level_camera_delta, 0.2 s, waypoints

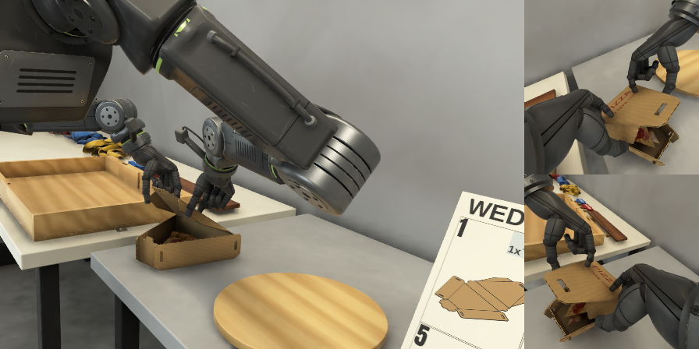R -113 278 895, -44 90 -2, 28 16 95, 30, tips 12 10 104, 13 67 106, 6 37 63, -8 33 56, -18 33 50. L -192 277 955, 10 89 -44, -85 -16 -51, 30, tips 12 -9 105, 13 -67 106, 5 -37 63, -8 -34 56, -17 -33 50. Base. Camera 1190, 1 21 98, 100 -7 0

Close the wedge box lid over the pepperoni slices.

R484529504538498497496t500504500i500496500m500500500r500500499l500500499 L508529484513502465486t501488499i501513498m500500498r499500498l500500498 B500500500
